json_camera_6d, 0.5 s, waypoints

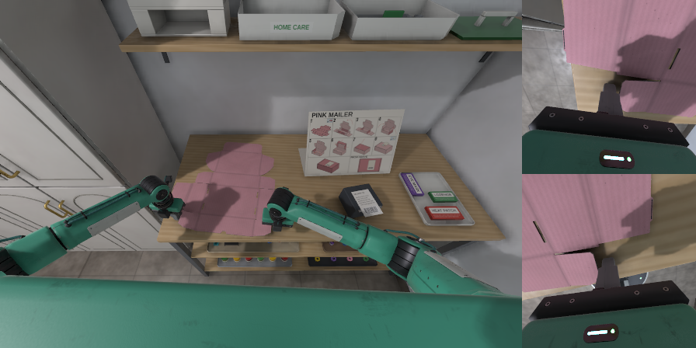R 60 217 801, -2 61 79, 99 10 -5, 0. L -349 178 828, 2 62 79, 99 8 -9, 0. Base. Head 2 52. Camera 778, 0 -61 -79
{"right": {"position": [0.060, 0.217, 0.801], "rotation": [0.110, -0.785, 0.609, 0.994, 0.096, -0.055], "gripper": 0.000}, "left": {"position": [-0.349, 0.178, 0.828], "rotation": [0.122, -0.781, 0.612, 0.992, 0.084, -0.091], "gripper": 0.000}, "base": [0.000, 0.000, 0.000], "head": [0.038, 0.909]}

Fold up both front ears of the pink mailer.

{"right": {"position": [0.029, 0.186, 0.767], "rotation": [0.111, -0.783, 0.612, 0.977, 0.199, 0.078], "gripper": 0.000}, "left": {"position": [-0.318, 0.153, 0.791], "rotation": [0.122, -0.781, 0.613, 0.976, -0.017, -0.216], "gripper": 0.000}, "base": [0.000, 0.000, 0.000], "head": [0.039, 0.908]}
